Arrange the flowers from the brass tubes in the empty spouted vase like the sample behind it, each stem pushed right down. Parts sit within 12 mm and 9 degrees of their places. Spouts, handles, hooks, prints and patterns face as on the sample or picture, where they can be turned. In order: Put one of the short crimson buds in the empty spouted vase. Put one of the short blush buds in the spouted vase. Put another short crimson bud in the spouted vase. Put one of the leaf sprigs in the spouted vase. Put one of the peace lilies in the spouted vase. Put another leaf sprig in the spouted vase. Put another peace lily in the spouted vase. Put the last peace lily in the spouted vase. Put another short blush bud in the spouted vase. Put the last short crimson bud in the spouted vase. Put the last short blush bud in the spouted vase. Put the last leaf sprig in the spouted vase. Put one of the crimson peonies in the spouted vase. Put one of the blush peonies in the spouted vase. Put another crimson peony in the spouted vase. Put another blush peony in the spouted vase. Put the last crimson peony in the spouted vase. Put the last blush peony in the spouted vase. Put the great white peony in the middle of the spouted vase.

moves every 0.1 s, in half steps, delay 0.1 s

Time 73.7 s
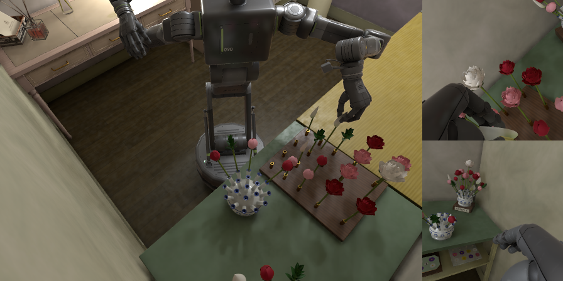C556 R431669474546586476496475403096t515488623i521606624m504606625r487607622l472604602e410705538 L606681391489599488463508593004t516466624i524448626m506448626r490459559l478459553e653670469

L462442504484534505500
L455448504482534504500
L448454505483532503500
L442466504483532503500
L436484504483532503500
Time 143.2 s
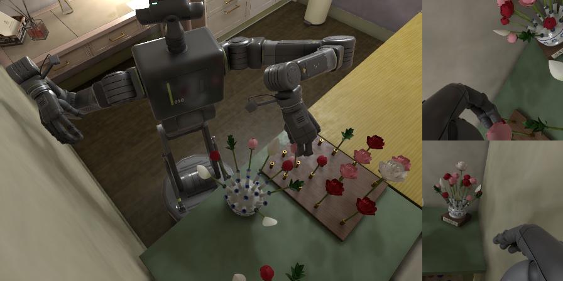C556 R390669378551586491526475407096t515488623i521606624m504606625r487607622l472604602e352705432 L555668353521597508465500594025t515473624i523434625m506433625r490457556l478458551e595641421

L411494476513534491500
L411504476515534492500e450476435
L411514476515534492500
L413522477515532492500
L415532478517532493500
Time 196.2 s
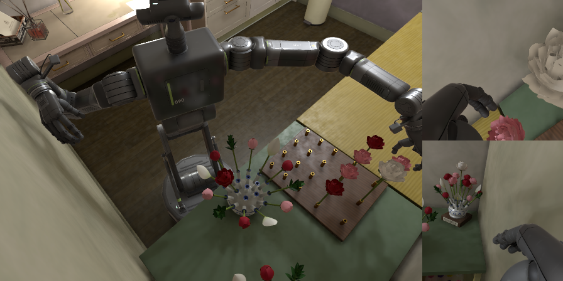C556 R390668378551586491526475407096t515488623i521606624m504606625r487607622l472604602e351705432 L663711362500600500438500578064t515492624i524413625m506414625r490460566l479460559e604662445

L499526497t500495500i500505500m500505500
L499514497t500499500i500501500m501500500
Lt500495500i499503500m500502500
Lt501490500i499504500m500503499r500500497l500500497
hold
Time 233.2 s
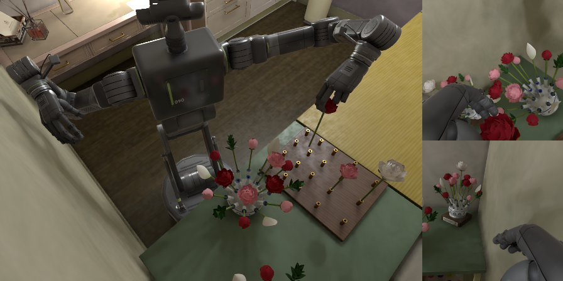C556 R390669378551586491526475407096t515488623i521606624m504606625r487607622l472604602e351705432 L582658385498599483583511555049t515484624i523420625m506420625r490457556l478458551e602654467

L384498495490528497500
L386510495490528497500
L388522491491528496500
L392536488491528496500
L398550485493526496500
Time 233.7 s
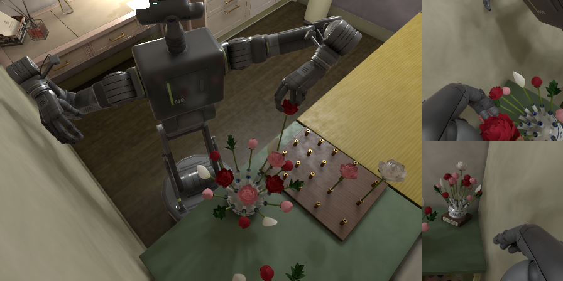C556 R390669378551586491526475407096t515488623i521606624m504606625r487607622l472604602e351705432 L553659384496597476594511531049t515484624i523421625m506421625r490457556l478458551e602651462

L413566481494520499500e501492467
L431578477494514499500
L453578477496508500500
L475568479498506499500
L492546485
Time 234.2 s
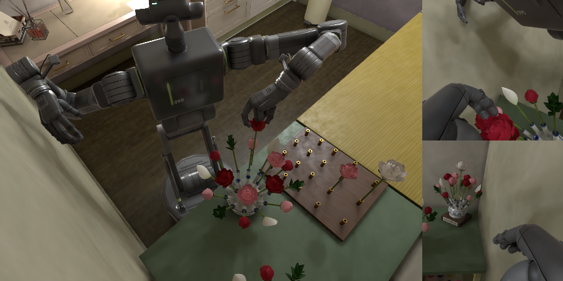C556 R390669378551586491526475407096t515488623i521606624m504606625r487607622l472604602e351705432 L532675380495596472598510515048t515484624i523421625m506421625r490457556l478458551e603650454

L500522491
hold
hold
hold
hold
hold
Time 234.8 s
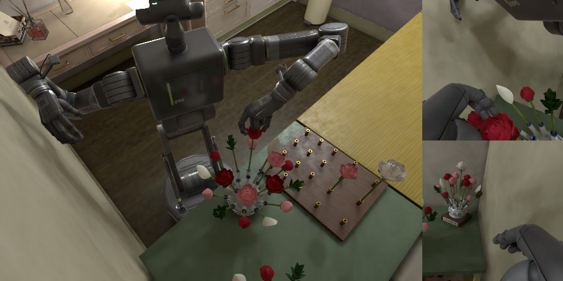C556 R390669378551586491526475407096t515488623i521606624m504606625r487607622l472604602e351705432 L530681378495596472599509514048t515484624i523421625m506421625r490457556l478458551e603651452

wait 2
L504500500495500502500
L506504501492500503500
L506508501492500503500
L506510501492500503500
L504512497
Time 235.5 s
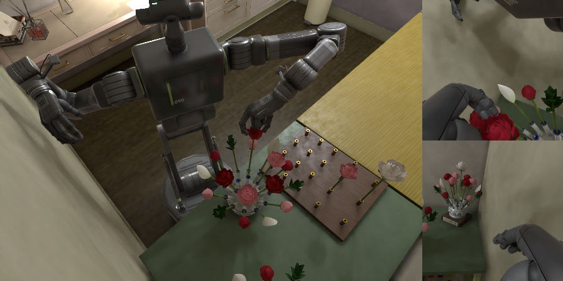C556 R390669378551586491526475407096t515488623i521606624m504606625r487607622l472604602e351705432 L531682379493594467598512513048t515484624i523421625m506421625r490457556l478458551e603653455

L503516495t500486498i501507500
L500518491
L500520491
L500524491
L501528489
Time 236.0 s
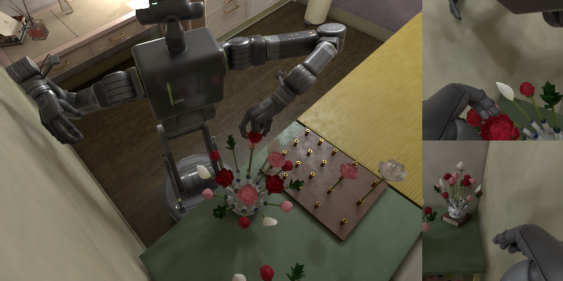C556 R390669378551586491526475407096t515488623i521606624m504606625r487607622l472604602e351705432 L531687377493593465598512513048t514484624i524421625m507421625r490457556l478458551e604655456

L499530488
L500534487
L500534487
L499532488
L500524491e500500496
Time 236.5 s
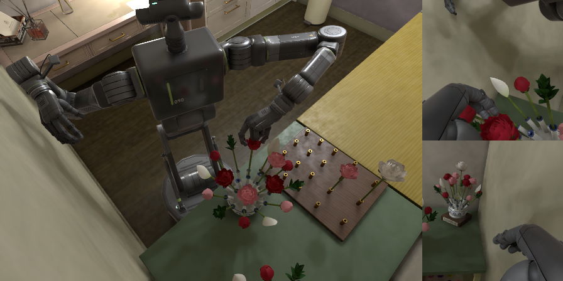C556 R390669378551586491526475407096t515488623i521606624m504606625r487607622l472604602e351705432 L531695375493593465598513513048t514484624i524421625m507421625r490457556l478458551e604657453

L501516494e499496497
hold
hold
hold
Lt503487498
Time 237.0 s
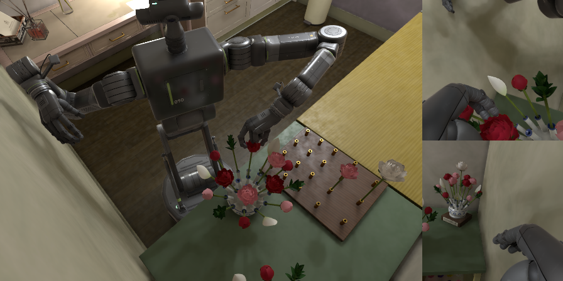C556 R390669378551586491526475407096t515488623i521606624m504606625r487607622l472604602e351705432 L531696375493593465598512513046t513483624i524422625m507421625r490457556l478458551e604656453

hold
L501502498t501494500i500503500m500503500
L501498498t499501500i500499500m500499500
L504486502t499502500
L504474506t499502500i500498500m500498500
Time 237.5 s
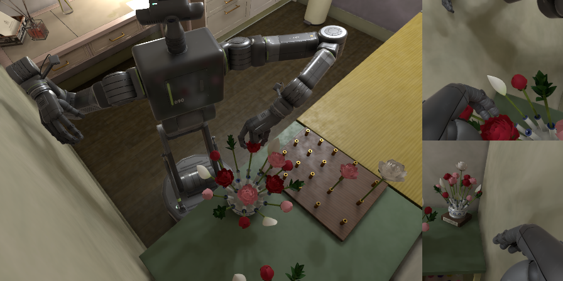C556 R390669378551586491526475407096t515488623i521606624m504606625r487607622l472604602e351705432 L531696375493594465598512513048t514484624i524421626m507420625r490457556l478458551e604656453

L508462511t499502500i500498500m500498500
L512456513t500504500i500497500m500496500r500501501l500500501
L529458505500498500500t501509500i500492500m500492500r500502503l501502503
L555464494502494501500t501514500i500487500m500487500r500501503l500501503
L578472483505488503500t501512500r500501506l501502505
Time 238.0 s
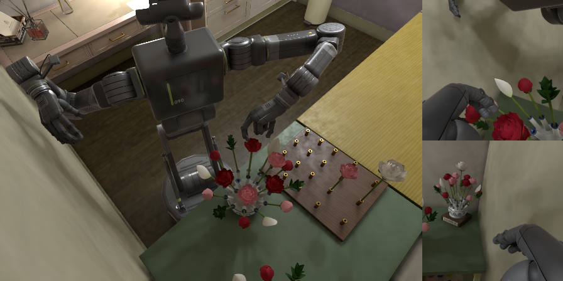C556 R390669378551586491526475407096t515488623i521606624m504606625r487607622l472604602e351705432 L537686377493594465598513515068t514494624i524411626m507411625r490459559l478460554e603655458

L595478476511480505500i499494500r500501505l500500503
L604486471515474505500r500500504l500500503
L605492470515470505500r500500502l500500502
L605498470516468504500r500500502
L605504470516468504500e499492497
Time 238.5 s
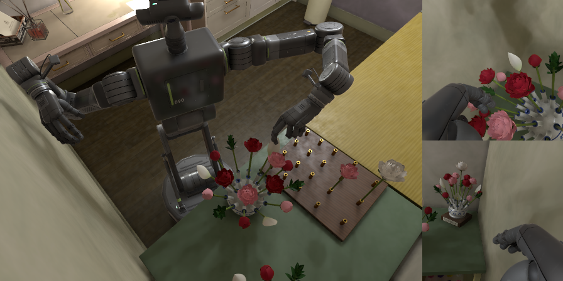C556 R390669378551586491526475407096t515488623i521606624m504606625r487607622l472604602e351705432 L562683370495597475592514538081t515501624i523405626m507405625r490459565l478460558e603657461

L604512467517468502500l501500501
L604518467515466501500
L600528470515466501500
L598534469515466501500r500501501l500501501
L598538471515468501500
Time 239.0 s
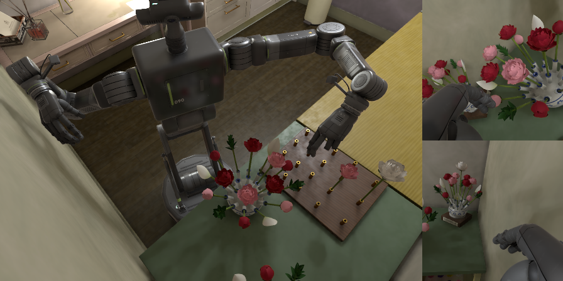C556 R390669378551586491526475407096t515488623i521606624m504606625r487607622l472604602e351705432 L586687364498599487578510562081t515501624i523405626m507405625r490459566l479460559e603655458

L596542470514468498500
L592546472514472498500
L585548473512478499500
L574546477507484499500e500498460
L556538481503492499500
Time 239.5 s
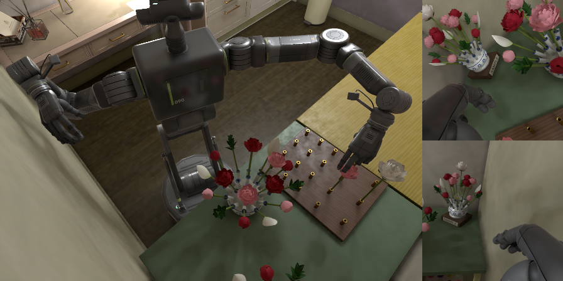C556 R390669378551586491526475407096t515488623i521606624m504606625r487607622l472604602e351705432 L609699358499600499561501579081t515501624i523405626m507405625r490460567l478461560e604656449

L533522487501498498500
L514512494
hold
hold
hold
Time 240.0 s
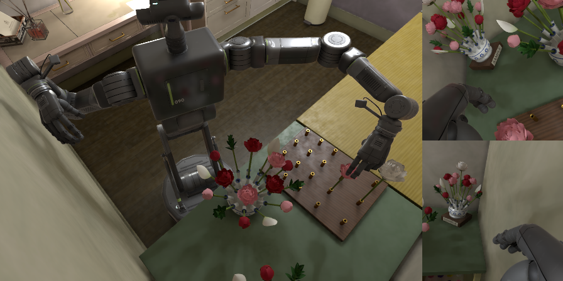C556 R390669378551586491526475407096t515488623i521606624m504606625r487607622l472604602e351705432 L616703356500600500559500581081t515501624i523405626m507405625r490460567l478461560e604656444

hold
hold
L498500499
hold
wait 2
L500520496t500493501i500503500m500505500
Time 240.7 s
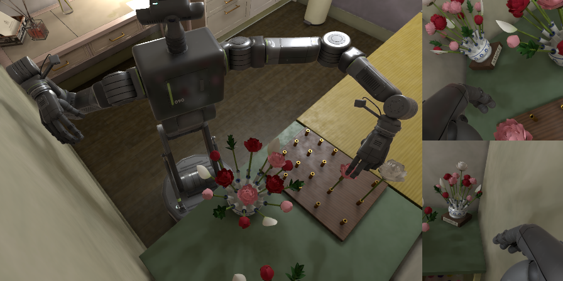C556 R390669378551586491526475407096t515488623i521606624m504606625r487607622l472604602e351705432 L615703356500600500559500581081t515501624i523405626m507405625r490460567l478461560e604656444

L498540495502500501500
L498550495t500494500i500503500m500505500
L500546496i500503500m500505500
L499538497t500497500i500503500m500505500
L499526497t500496500i500503500m500505500
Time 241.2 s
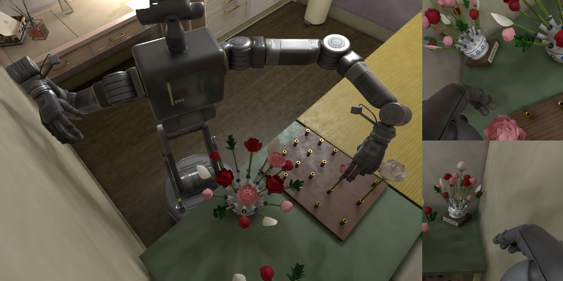C556 R390669378551586491526475407096t515488623i521606624m504606625r487607622l472604602e351705432 L615713356500600500559500581067t515493624i523410626m507413625r490460567l478461560e604660443

L499512497t500496500i500503500m500505500
L501506498t500501500i500503500m499500500
Li500504500
hold
Lt500499500i500499500
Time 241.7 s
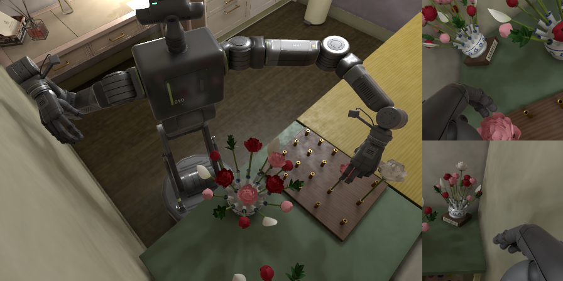C556 R390669378551586491526475407096t515488623i521606624m504606625r487607622l472604602e351705432 L615715356500600500559500581065t515494624i523414626m506414625r490460567l478461560e604660443

Lt501493500i501500500m501503500r500500499l501499499
Lt501489500i500502500m501505500r500500497l501500497
Lt500491500i500504500l501500497
Lt500492500i499505500m500506499r500500497l501500497
Lt500492500r500500497l501500497
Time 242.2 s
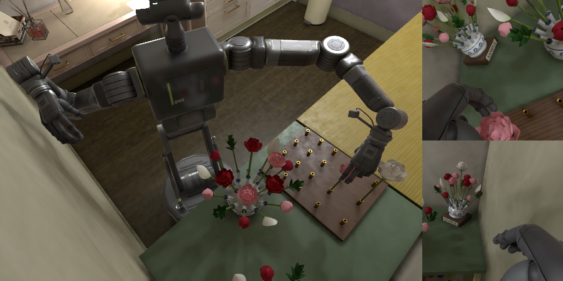C556 R390669378551586491526475407096t515488623i521606624m504606625r487607622l472604602e351705432 L615716356500600500559500581062t515492624i524414626m507415625r490460564l479461557e604660443

Lr500500497
L499490497t501487499i500505499m500507499r500500497l500500498
L499474497t501486499i500506500r500500497l500500498
L499454497t501485499i500507500m499508499l500499498
L500442496t500485499i499508500m499509499r500499498l500499498
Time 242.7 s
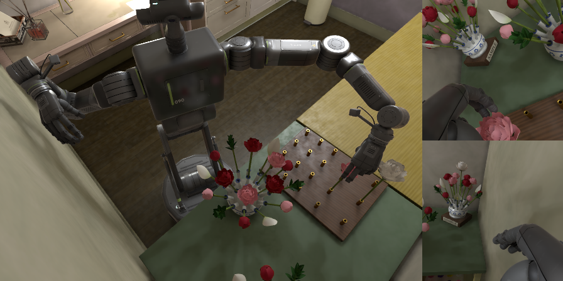C556 R390669378551586491526475407096t515488623i521606624m504606625r487607622l472604602e351705432 L615713356500600500559500581059t515490624i524416625m506416625r490461559l479461553e604660444

L489434495e499472497
L474426489r500499499l500499499
L456418485500502500500
L445412481499506497500r499499499l500499499
L436408481499510497500
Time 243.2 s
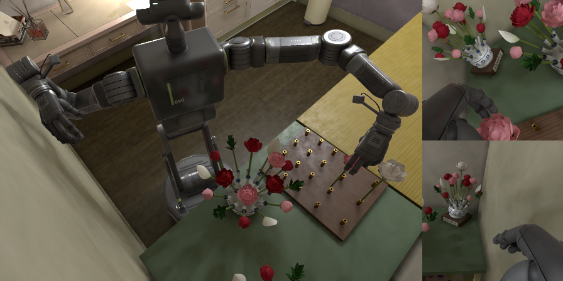C556 R390669378551586491526475407096t515488623i521606624m504606625r487607622l472604602e351705432 L609694354500600500560500580055t515489625i523418626m506419625r490459557l478459552e603654444

L431408481497512496500
L430412483497514496500r500498499l500499500
L428414484497516496500t500485498i500507499m500509499e490462479
L425416485497518496500e487456476
L421418487496518494500
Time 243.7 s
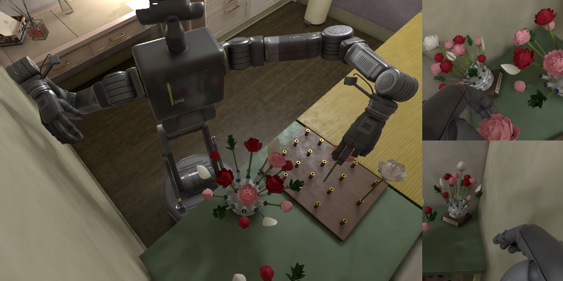C556 R390669378551586491526475407096t515488623i521606624m504606625r487607622l472604602e351705432 L591672350503600497569500572053t515487624i523420625m506420625r490457556l478458551e602646440

L420422489496518494500
L419424493498518495500
L416424494498518495500
L412428496496518494500
L410434502496518494500e477456475
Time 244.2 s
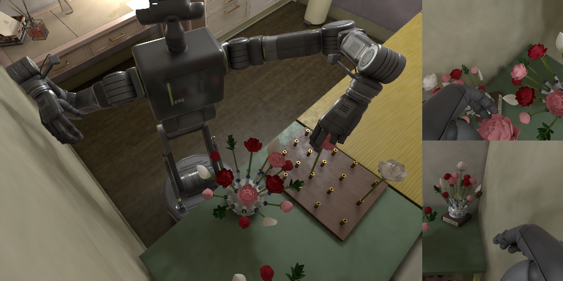C556 R390669378551586491526475407096t515488623i521606624m504606625r487607622l472604602e351705432 L570652349509599493580497560051t515487624i524420625m506420625r490457556l478458551e598636433

L405440506498518495500e475454479
L402448513498518495500
L399458519498518495500
L395470526498518495500
L397484531499518493500e477468488
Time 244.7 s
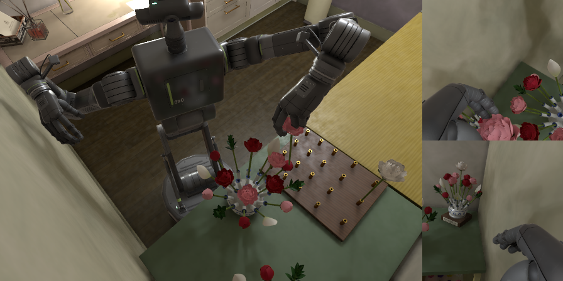C556 R390669378551586491526475407096t515488623i521606624m504606625r487607622l472604602e352705432 L542638353513598489589493546051t515486624i524420625m506421625r490457556l478458551e590624426

L397500536499518493500
L399514541499518493500
L402530543498518495500
L412546541498518495500e487488489
L422564539499518493500
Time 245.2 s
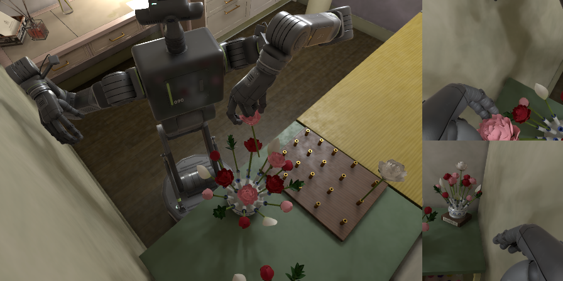C556 R390669378551586491526475407096t515488623i521606624m504606625r487607622l472604602e351705432 L516643364518597485594487531050t515486624i524421625m506421625r490457556l478458551e586619423

L437578536499516493500
L450592529500514496500t500485498i500507500m500509498
L465600521500512496500e501516480
L481606511500510496500e504520482
L496604503499508497500e508528484
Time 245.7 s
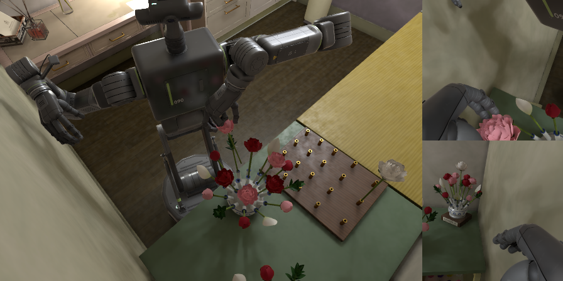C556 R390669378551586491526475407096t515488623i521606624m504606625r487607622l472604602e351705432 L504666370522596482596481520050t515486624i524422625m506421625r490457556l478458551e585621418

L506592496500506500500e512532486
L511570492
L511546492
L507520495
L504504497
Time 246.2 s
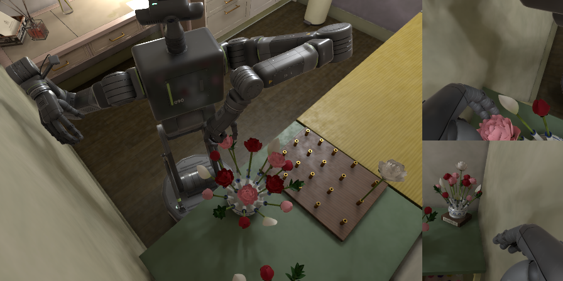C556 R390669378551586491526475407096t515488623i521606624m504606625r487607622l472604602e351705432 L505682369522596481597481517049t515486624i524422626m506422625r490457556l478458551e587627415

hold
hold
hold
hold
L505498498
L508498497
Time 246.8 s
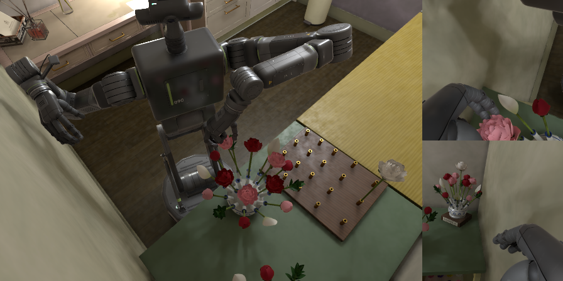C556 R390669378551586491526475407096t515488623i521606624m504606625r487607622l472604602e351705432 L505682369522596481597481517049t515486624i524422626m506422625r490457556l478458551e587628415

hold
hold
L503500499
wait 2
L504500500497502505500
L504502500497502510500
L506504501496502512500
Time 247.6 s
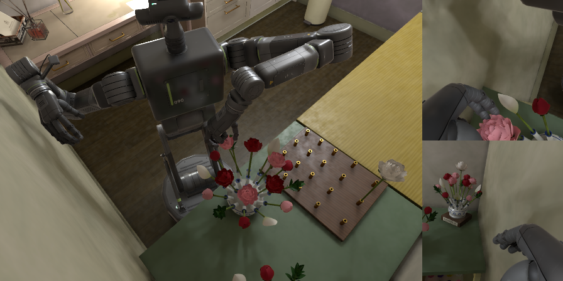C556 R390669378551586491526475407096t515488623i521606624m504606625r487607622l472604602e351705432 L505682369521596481597482517049t515486624i524422626m506422625r490457556l478458551e588628416

L506506501497502510500
L504506500498502508500
hold
hold
hold
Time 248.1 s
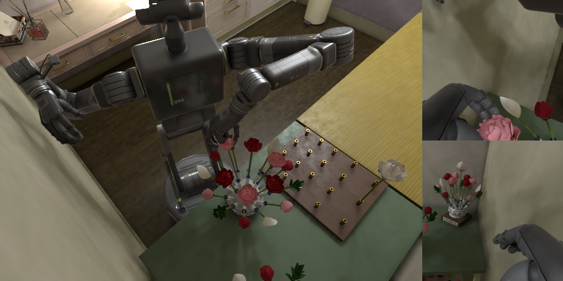C556 R390669378551586491526475407096t515488623i521606624m504606625r487607622l472604602e351705432 L506684370513597478598490516049t515486624i524422626m506422625r490457556l478458551e591633418

hold
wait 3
L504504497
L504508496
L504512496t501484498i499506499
L506512496
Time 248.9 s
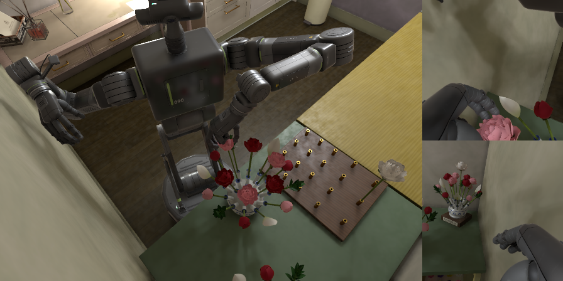C556 R390669378551586491526475407096t515488623i521606624m504606625r487607622l472604602e351705432 L506685369513597478598490516049t515486624i524422626m506422625r490457556l478458551e591633418

L506516496
L507518495
L508524493
L511528492e503508499
L510532494
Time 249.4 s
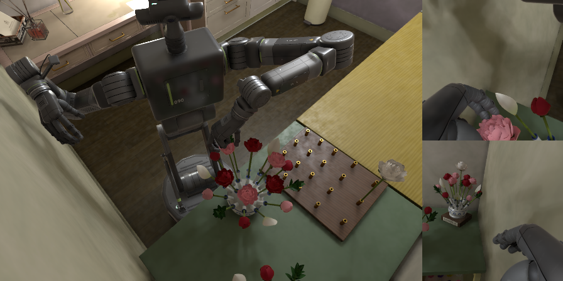C556 R390669378551586491526475407096t515488623i521606624m504606625r487607622l472604602e351705432 L507689368513597478598490516049t515486624i524422625m506422625r490457556l478458551e592636417

L513534493
L513536493
L512532490
L510524494
L507516495
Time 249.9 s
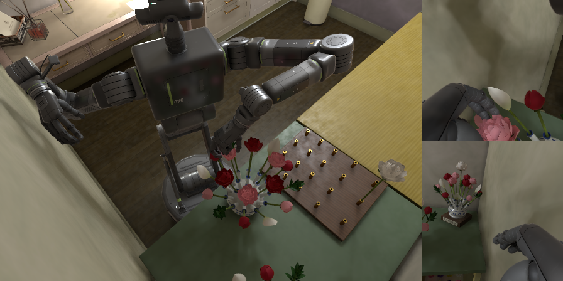C556 R390669378551586491526475407096t515488623i521606624m504606625r487607622l472604602e351705432 L509697367513597478598490516046t515484624i524422625m506423625r490457556l478458551e593639417

hold
hold
L505506498
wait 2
L503502499t500494500i500503500m500504500
L500498500t501500500i500500501m500501500
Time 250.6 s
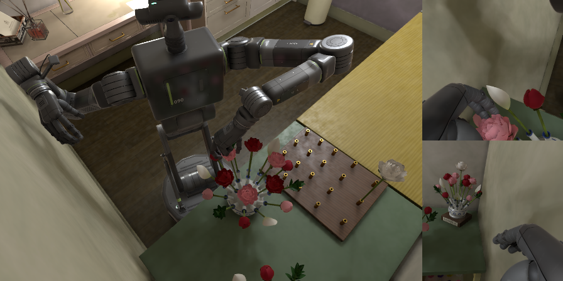C556 R390669378551586491526475407096t515488623i521606624m504606625r487607622l472604602e351705432 L509697367513597478598490516046t515484624i524422625m506422625r490457556l478458551e593639417

L500496500t500501500i500499500m500499500
L502494501t500501500i500498500m500498500
L501482503t500501500i500498500m500498500
L499466506t500501500i500497500m500498500
L503448508t500508500i500492500m500492500r500502503l501502502e500474518
